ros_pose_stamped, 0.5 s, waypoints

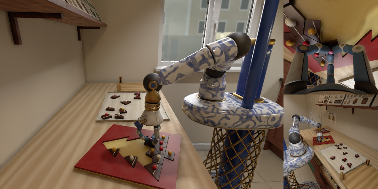R 443 307 25, -1 1 -100, 34 -94 -1, 10, tips 0 -13 132, 11 6 131, -11 6 132. Base. Camera 525 908 435, -6 -95 -32, -100 6 2
pose: {position: {x: 0.4435, y: 0.3068, z: 0.0250}, orientation: {x: -0.985, y: -0.170, z: 0.002, w: 0.007}}
gripper: {position: 0.0097}
thumb: {thumb_x: 0.0000, thumb_y: -0.0126, thumb_z: 0.1317}
index: {index_x: 0.0111, index_y: 0.0065, index_z: 0.1315}
middle: {middle_x: -0.0115, middle_y: 0.0062, middle_z: 0.1319}
base: {forward: 0.0000, left: 0.0000, turn_left: 0.000}

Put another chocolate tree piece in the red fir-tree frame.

pose: {position: {x: 0.4404, y: 0.3051, z: 0.0221}, orientation: {x: -0.985, y: -0.170, z: 0.002, w: 0.007}}
gripper: {position: 0.0101}
thumb: {thumb_x: 0.0000, thumb_y: -0.0137, thumb_z: 0.1317}
index: {index_x: 0.0122, index_y: 0.0064, index_z: 0.1315}
middle: {middle_x: -0.0125, middle_y: 0.0061, middle_z: 0.1319}
base: {forward: -0.0001, left: -0.0001, turn_left: 0.000}
